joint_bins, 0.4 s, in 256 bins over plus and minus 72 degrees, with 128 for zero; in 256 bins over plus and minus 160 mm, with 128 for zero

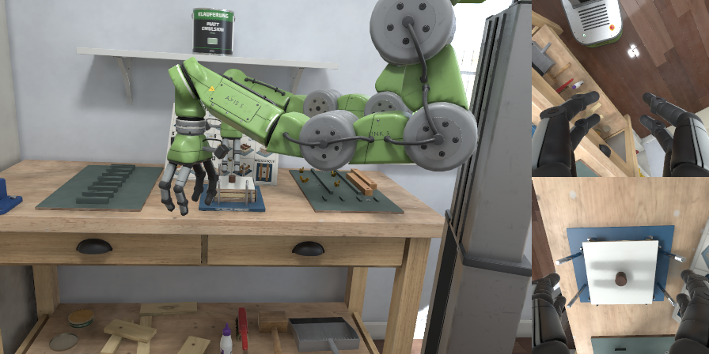R joints 15 6 69 28 47 -130 100, 562 -321 995, 0 1 -100, 38 -93 -1, 126, tips 18 -88 138, 18 88 138, -18 88 138, -18 -88 138. L joints -10 -22 90 43 57 -144 -38, 482 127 1024, 0 -1 -100, 25 97 -1, 60, tips 18 38 147, 18 -38 147, -18 -38 146, -18 38 146. Torso joints 800. Base. Camera 107 893 1323, 26 -93 -27, -96 -28 6

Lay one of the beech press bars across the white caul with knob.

128 128 129 128 129 126 129 255 128 128 128 128 128 128 128 127 128 128 128 128 128 128 128 128 128 128 128 121 128 128 128 128 128 128 128 128 128 128 128 128 128 128 128 128
